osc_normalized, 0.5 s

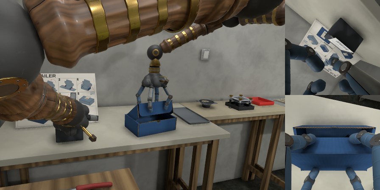R 699 44 132, -7 0 -100, 71 70 -5, 110, tips 0 -65 179, 65 0 179, 0 65 179, -65 0 179. L 658 476 136, 89 -19 -40, -38 16 -91, 15, tips 0 0 179, 34 0 132, 0 -34 132, -34 0 132. Base. Camera -192 643 457, 84 -49 -24, -50 -87 5

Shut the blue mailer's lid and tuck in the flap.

[0.000, 0.000, 0.000, 0.000, 0.000, 0.000, 0.02, 0.000, 0.000, 0.000, 0.000, 0.000, 0.000, 0.007, -0.003, -0.005, 0.000, 0.000, 0.000, 0.006, 0.067, -0.009, -0.084, 0.038, 0.063, 0.85, 0.000, 0.000, 0.000, 0.000, 0.000, 0.000, 0.000, 0.000, 0.000, 0.000, 0.000, 0.000, 0.000, 0.000, 0.000]
